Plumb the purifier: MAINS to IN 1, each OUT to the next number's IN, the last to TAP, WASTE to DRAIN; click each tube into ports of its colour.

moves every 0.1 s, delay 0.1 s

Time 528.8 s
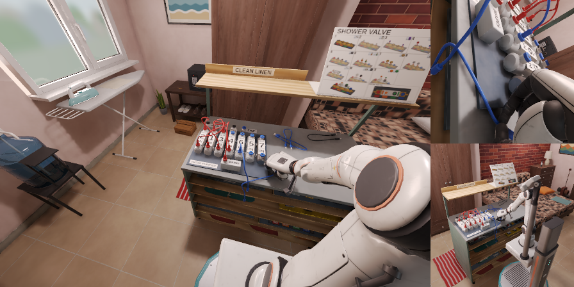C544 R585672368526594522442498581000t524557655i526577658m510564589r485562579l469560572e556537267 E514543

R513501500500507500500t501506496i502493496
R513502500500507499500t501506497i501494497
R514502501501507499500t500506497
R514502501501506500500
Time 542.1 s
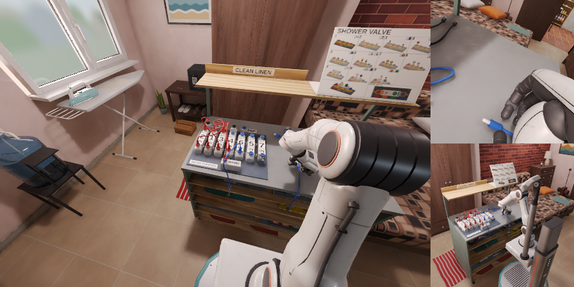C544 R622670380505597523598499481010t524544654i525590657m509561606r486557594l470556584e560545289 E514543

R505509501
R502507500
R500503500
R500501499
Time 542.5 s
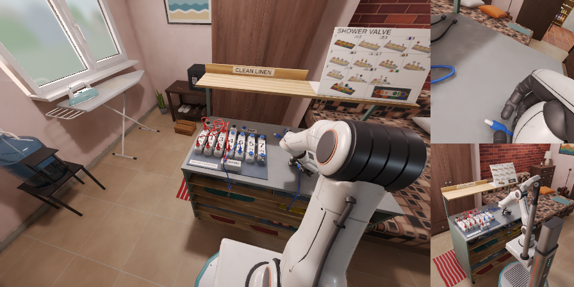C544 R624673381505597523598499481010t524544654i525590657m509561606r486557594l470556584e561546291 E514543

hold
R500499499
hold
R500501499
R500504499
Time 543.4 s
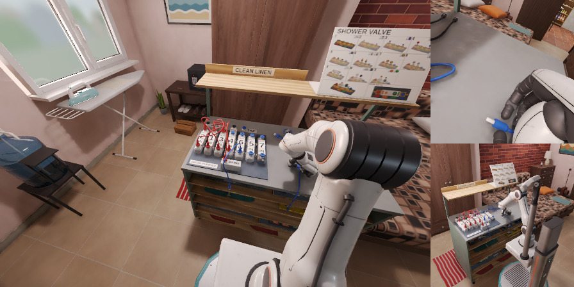C544 R624675381506597523598499481010t524544654i525590656m509561606r486557594l470556584e561547292 E514543

R500499499i499500500
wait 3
Rt500502500i501498500
R499501499t500505500i501495500
hold
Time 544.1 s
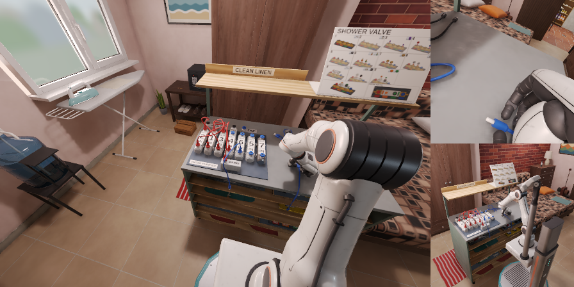C544 R624675381505597523598499481009t525545654i525589657m509561606r486557594l470556584e561547292 E514543

R500502499i500495500
R500503499t499502500i500495500
hold
Rt499502501i500496501
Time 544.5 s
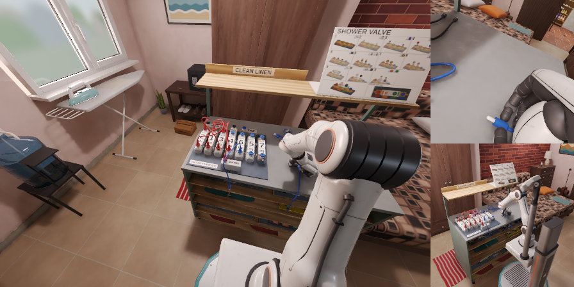C544 R624675381505597523598499481001t525549654i526582656m509561606r486557594l470556584e561547293 E514543

Rt500499500i500499500m500500499r500500499
Rt501503498i501496497m500500496r500500497l500500498
Rt501507496i502492495m500499495r500500496l500500496
Rt500508497m500500495r500500496l501500496
Rt500509498i501492497m500500495r500500496l501501496
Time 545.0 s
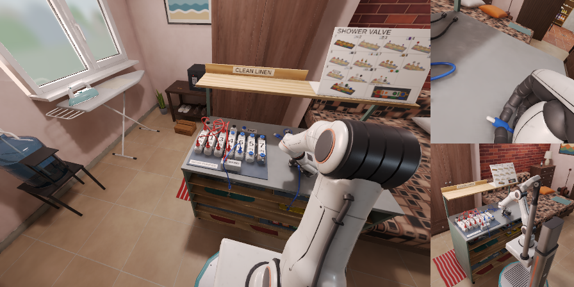C544 R624675381505597523598499481000t525550653i526581655m509561602r486557591l470556582e561547293 E514543

R501501499m500500495r500500496l501501496
Ri501492497m500500496r500501496
Rm500500496r500501496l500501497
R500499499t501511496i502490495m500500496r500501496l500501497
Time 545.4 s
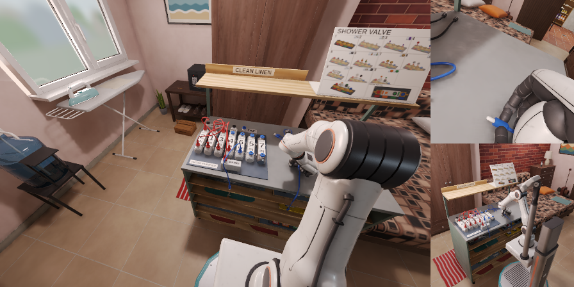C544 R624675381505597523598499481000t525550653i526580656m509561595r486557586l470557577e562547293 E514543

R500493499t502519492i503483490m500501497
R501485498500501500500t503522489i504479487m500501497r499501497l500501498
R500474497501504501500t502517492i503483490m500501497r499501497l500501498
R500467497501508504500t502513495i503486493m500501496r500501497l500501497
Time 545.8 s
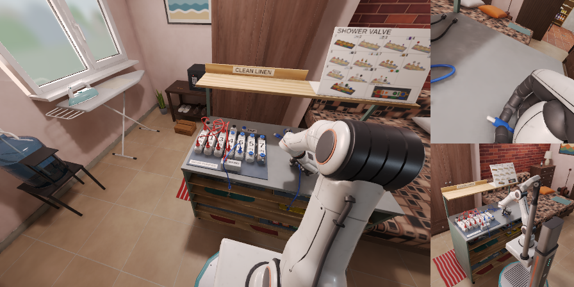C544 R624672381505597523598499481000t525552653i526580656m509562592r486558582l470558574e561546291 E514543

R500462498502515508500t501511495i502488494m500501497r500502497l500501498
R500461498503521512500t502514494i503485492m500502499
R499463499503524514500t502517492i503482490r499502499
R498466500503525514500t503519491i504480489
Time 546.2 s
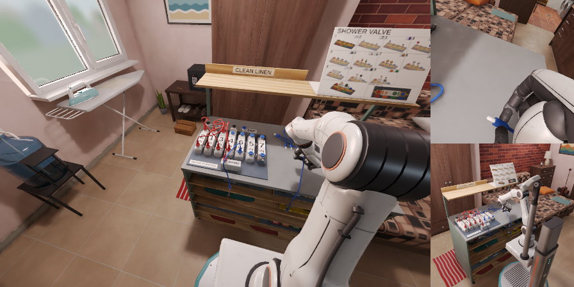C544 R624655380500596527589512456000t524552653i526580656m509564588r486560579l469560571e560544286 E514543

R499468500503525514500t504521489i501478486
R499470499503525515500t506523487i496478485m500500501r500501500
R500472499503525515500
R500472500503526515500t506523488
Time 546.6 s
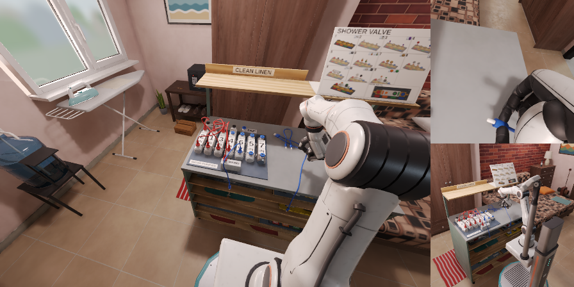C544 R623643380493594532567529431000t523552653i526580656m509565588r486561579l469560571e563545287 E514543

R500472500504526514500
R500472500504525514500
R500473499504525515500
R500473499504526515500
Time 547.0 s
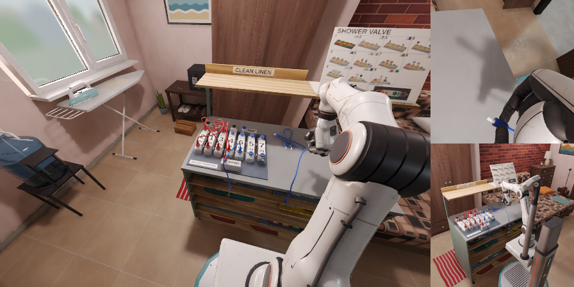C544 R622630381488590543524544414000t524552653i526580656m509564589r486561579l469560571e569548291 E514543

R500472499503526515500
R500472500503525515500
R500472500504525514500
R500471499504526514500
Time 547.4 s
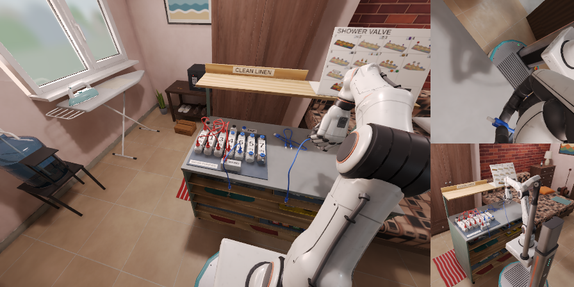C544 R622618382488585552480549415000t524552653i526580656m509564589r486561579l469560571e574550291 E514543

R499469499504525514500
R500468500505525514500
R500466500505525514500
R500463499504524514500
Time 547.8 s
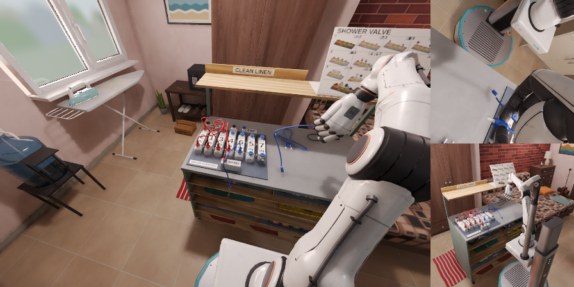C544 R622605383494580560441546433000t524552653i526579656m509564589r486561579l469560571e578550288 E514543

R500464500504520512500
R501470501503515509500
R500481500502509505500
hold
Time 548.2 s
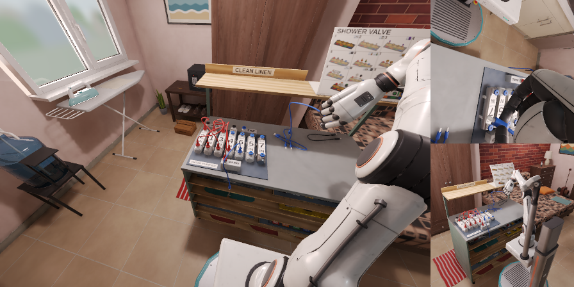C544 R623591384499577564419537454000t525552653i526579656m509564589r486561579l469560571e580550287 E514543

hold
R500499499501500500500
R500499499
hold
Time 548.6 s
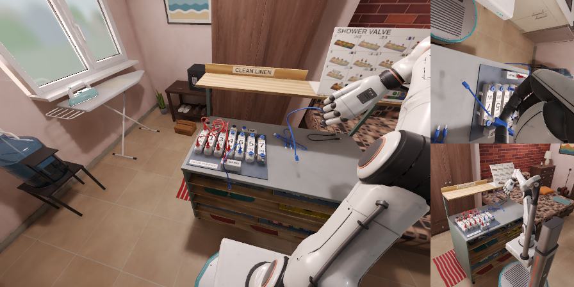C544 R623590384499576565418537456000t525552653i526579656m509564589r486561579l469560571e579549286 E514543

hold
hold
hold
R498499499
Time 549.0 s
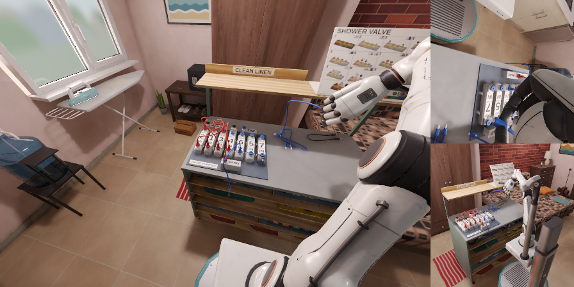C544 R623590384499576565418537456000t525552653i526579656m509564589r486561579l469560571e579549286 E514543

hold
hold
hold
hold
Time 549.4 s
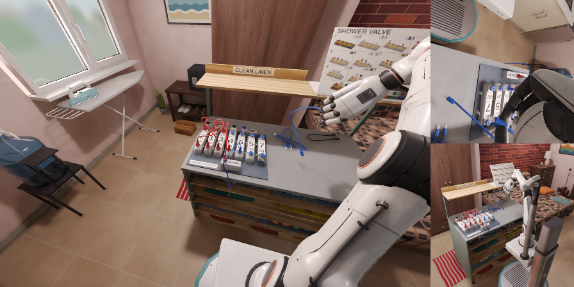C544 R623590384499576565418537456000t525552653i526579656m509564589r486561579l469560571e579549286 E514543

hold
hold
hold
hold
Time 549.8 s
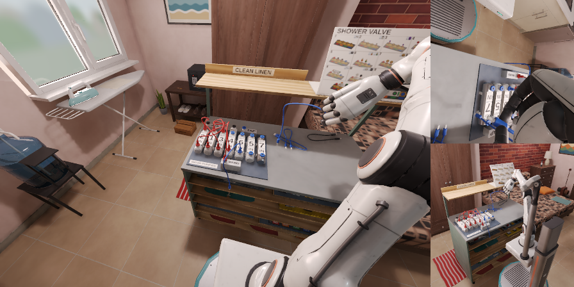C544 R623590384499576565418537456000t525552653i526579656m509564589r486561579l469560571e579549286 E514543

hold
hold
hold
hold
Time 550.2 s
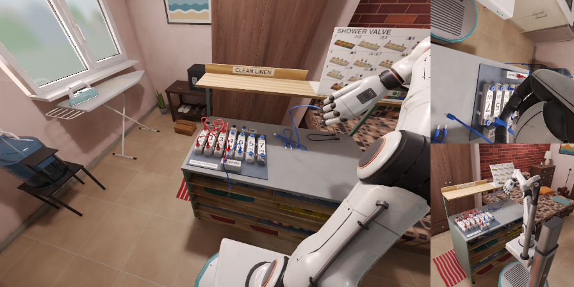C544 R623590384499576565418537456000t525552653i526579656m509564589r486561579l469560571e579549286 E514543

hold
hold
hold
hold
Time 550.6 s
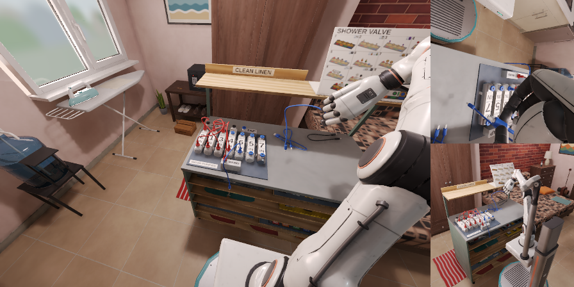C544 R623590384499576565418537456000t525552653i526579656m509564589r486561579l469560571e579549286 E514543

hold
hold
hold
hold
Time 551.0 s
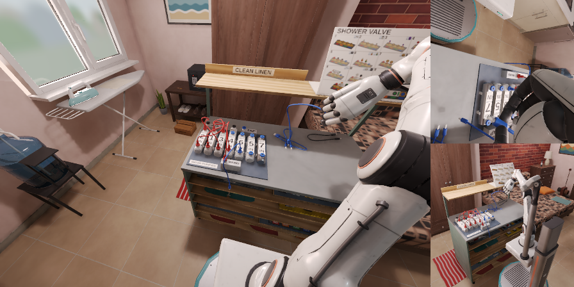C544 R623590384499576565418537456000t525552653i526579656m509564589r486561579l469560571e579549286 E514543

hold
hold
hold
hold
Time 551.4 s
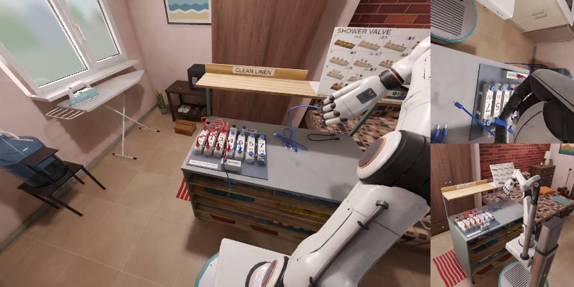C544 R623590384499576565418537456000t525552653i526579656m509564589r486561579l469560571e579549286 E514543

hold
hold
R496501491500500501500
R492502482500499501500
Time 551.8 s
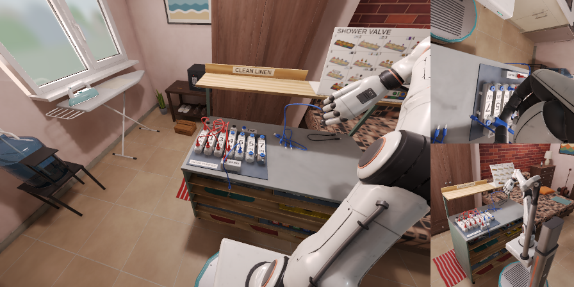C544 R623590384499576565418537456000t525552653i526579656m509564589r486561579l469560571e579549286 E514543

R488502472500498501500
R484504466500498502500
R481507458499497503500
R477508452499495504500
